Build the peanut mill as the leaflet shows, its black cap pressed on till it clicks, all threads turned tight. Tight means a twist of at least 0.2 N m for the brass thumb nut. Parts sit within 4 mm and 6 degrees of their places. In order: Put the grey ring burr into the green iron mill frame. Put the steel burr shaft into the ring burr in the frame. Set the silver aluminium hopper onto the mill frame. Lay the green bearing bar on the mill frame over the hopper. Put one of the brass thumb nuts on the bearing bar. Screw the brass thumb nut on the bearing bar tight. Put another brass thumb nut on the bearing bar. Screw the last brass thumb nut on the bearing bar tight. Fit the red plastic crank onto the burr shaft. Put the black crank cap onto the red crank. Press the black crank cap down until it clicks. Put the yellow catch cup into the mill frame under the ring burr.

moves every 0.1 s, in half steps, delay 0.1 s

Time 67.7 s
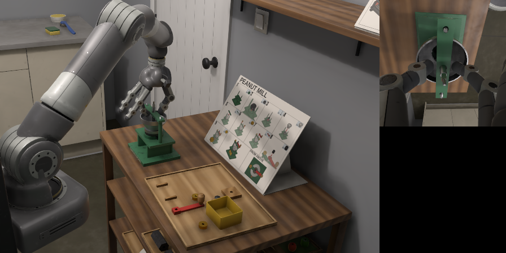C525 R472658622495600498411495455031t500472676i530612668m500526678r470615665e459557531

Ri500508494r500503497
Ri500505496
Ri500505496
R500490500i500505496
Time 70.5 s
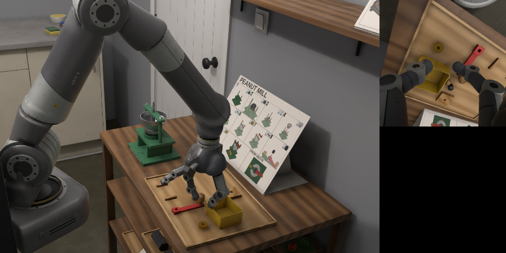C525 R517677513498600502422497562034t500470676i530624657m500528678r470624657e458536482

R499548498
R498524501
hold
hold
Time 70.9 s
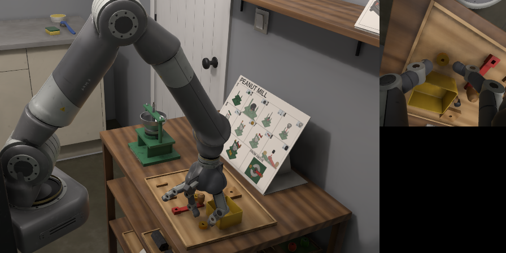C525 R517689511498600501423498564034t500470676i530624657m500528678r470624657e465541483

hold
R499514498502500499500
R499528498
R499530498
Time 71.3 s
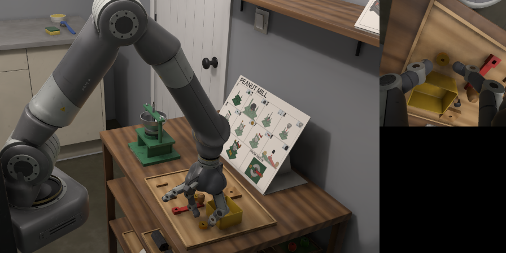C525 R517690511499600501423498564034t500470676i530624657m500528678r470624657e466542483

R500522500500502500500
R498510501
R500502500
hold
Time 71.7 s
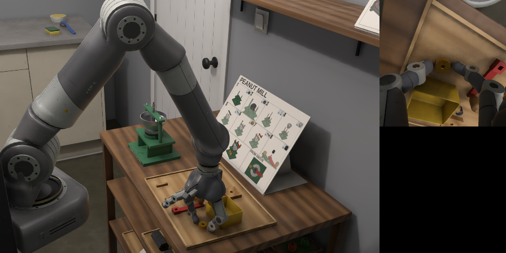C525 R517695511499600501424498564034t500471676i530624657m500528678r470624657e469544484

Rt500503500m500496500
Rt500511500m500489500
Rt500502500i500499501m500496499r500499501
Rt500505499i500495505m500492497r500495504
